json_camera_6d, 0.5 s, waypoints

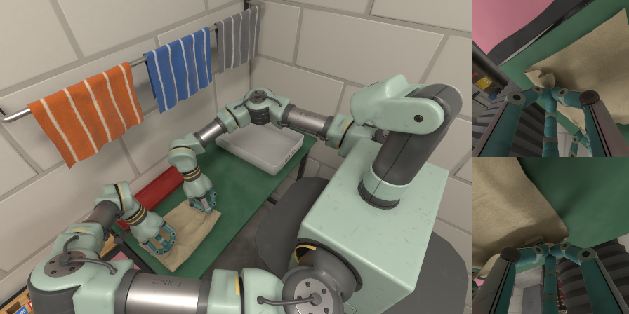R -95 186 879, 28 83 48, 95 -17 -28, 1, tips 0 -9 143, 7 4 143, -7 4 142. L -212 277 786, 40 73 56, -68 -18 71, 0, tips 0 9 144, 5 -2 142, -5 -2 141. Base. Camera 1625, -3 -70 -72
{"right": {"position": [-0.095, 0.186, 0.879], "rotation": [0.152, -0.529, 0.835, 0.946, -0.166, -0.277], "gripper": 0.001, "thumb": [0.000, -0.009, 0.143], "index": [0.007, 0.004, 0.143], "middle": [-0.007, 0.004, 0.142]}, "left": {"position": [-0.212, 0.277, 0.786], "rotation": [-0.614, 0.664, -0.426, -0.683, -0.176, 0.709], "gripper": 0.000, "thumb": [0.000, 0.009, 0.144], "index": [0.005, -0.002, 0.142], "middle": [-0.005, -0.002, 0.141]}, "base": [0.000, 0.000, 0.000]}

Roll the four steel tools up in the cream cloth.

{"right": {"position": [-0.103, 0.190, 0.894], "rotation": [0.180, -0.511, 0.841, 0.928, -0.194, -0.317], "gripper": 0.026, "thumb": [0.000, 0.014, 0.127], "index": [-0.022, -0.013, 0.116], "middle": [0.022, -0.013, 0.116]}, "left": {"position": [-0.221, 0.286, 0.805], "rotation": [-0.612, 0.666, -0.425, -0.663, -0.140, 0.735], "gripper": 0.028, "thumb": [0.000, -0.014, 0.127], "index": [-0.022, 0.012, 0.117], "middle": [0.021, 0.013, 0.118]}, "base": [0.000, 0.000, 0.000]}
